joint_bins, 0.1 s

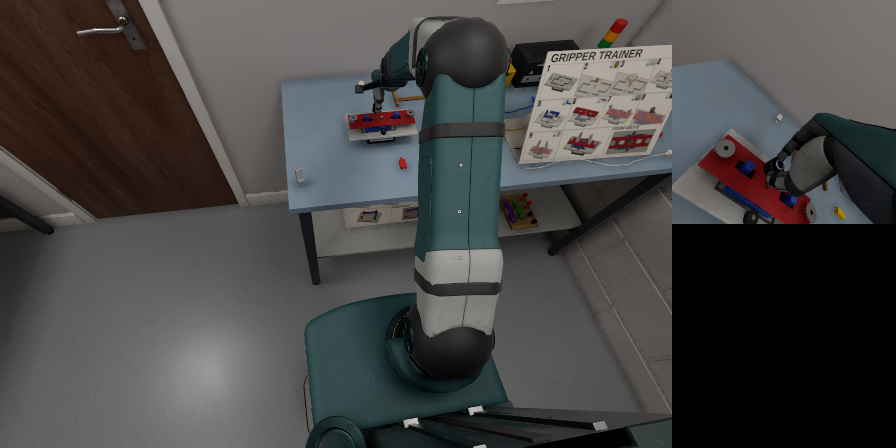R joints 7 43 87 11 -2, 734 -73 120, 4 -3 -100, 99 -9 4, 10, tips 15 28 124, 15 61 125, 7 44 63. Torso joints 597. Base. Camera 5 162 751, 48 -8 -87, -15 -99 0

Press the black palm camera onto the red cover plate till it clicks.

129 128 129 128 128 0 128 128 128 128 128 128 128 128 128 128 128 128 128
